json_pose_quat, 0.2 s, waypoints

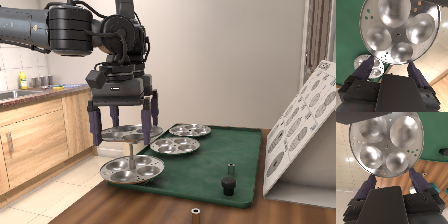R 273 -241 134, 0 -1 -100, 96 28 0, 94. L 234 -98 131, 0 3 -100, -96 -29 0, 94. Base. Camera 547 -708 308, -33 92 -22, 94 33 -4
{"right": {"position": [0.273, -0.241, 0.134], "rotation": [0.004, 0.600, 0.800, -0.005], "gripper": 0.094}, "left": {"position": [0.234, -0.098, 0.131], "rotation": [0.009, -0.802, 0.597, 0.010], "gripper": 0.094}, "base": [0.000, 0.000, 0.000]}

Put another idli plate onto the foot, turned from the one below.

{"right": {"position": [0.273, -0.235, 0.134], "rotation": [0.001, 0.599, 0.801, 0.002]}, "left": {"position": [0.235, -0.105, 0.134], "rotation": [0.000, -0.800, 0.600, 0.000]}}
